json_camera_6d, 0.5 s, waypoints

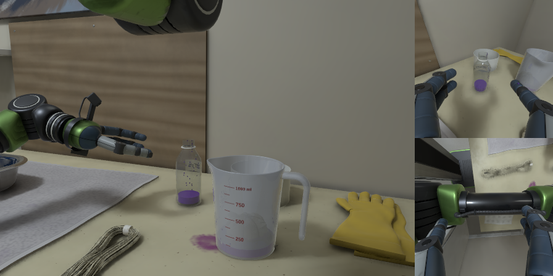R -138 -214 133, -1 98 19, 38 -17 91, 126, tips 0 -75 146, 12 74 147, -12 74 147. L -140 19 685, 91 23 34, 30 18 -94, 96, tips 0 57 145, 12 -56 147, -12 -56 147. Camera 286, 1 -98 -19
{"right": {"position": [-0.138, -0.214, 0.133], "rotation": [-0.925, -0.079, 0.373, 0.381, -0.168, 0.909], "gripper": 0.126, "thumb": [0.000, -0.075, 0.146], "index": [0.012, 0.074, 0.147], "middle": [-0.012, 0.074, 0.147]}, "left": {"position": [-0.140, 0.019, 0.685], "rotation": [0.275, -0.957, -0.095, 0.304, 0.180, -0.936], "gripper": 0.096, "thumb": [0.000, 0.057, 0.145], "index": [0.012, -0.056, 0.147], "middle": [-0.012, -0.056, 0.147]}}

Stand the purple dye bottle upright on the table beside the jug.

{"done": true}
